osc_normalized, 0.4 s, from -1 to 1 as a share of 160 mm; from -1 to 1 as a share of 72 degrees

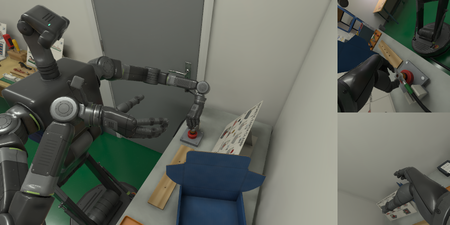R 424 -16 565, 41 90 -14, 90 -42 -14, 96, tips 15 -12 123, 21 106 124, 4 106 125, -13 107 122, -28 104 102. L 406 432 98, 20 -5 -98, 24 97 0, 14, tips 15 -27 124, 15 -67 125, 6 -43 74, -10 -41 66, -22 -39 60. Base. Camera 678 -413 962, -34 67 -66, 89 45 0

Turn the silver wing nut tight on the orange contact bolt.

[0.005, -0.001, -0.002, 0.000, 0.000, 0.000, -1.00, 0.000, 0.000, 0.000, 0.000, 0.000, 0.000, 0.000, 0.000, 0.000, 0.000, 0.000, 0.000, 0.000, 0.000, 0.000, 0.008, -0.001, 0.020, 0.000, 0.000, 0.016, 0.74, 0.000, 0.000, 0.000, 0.005, 0.009, 0.002, 0.000, 0.000, 0.000, 0.000, 0.000, 0.000, 0.000, 0.000, 0.000, 0.000, 0.000, 0.000]
